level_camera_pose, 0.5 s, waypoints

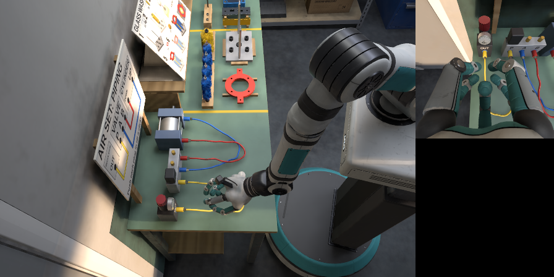R -45 979 349, -77 64 3, 54 62 56, 27, tips 0 -24 147, 23 -7 147, 11 16 147, 13 -17 93, -19 -6 147. Base. Camera 1150, -5 86 50, 100 6 0
R489745337423564503554562556027t500500500i500500500m500500500r500500500l500500500 B500500500

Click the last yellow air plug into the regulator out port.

R492742337424564503554562556027m500500501
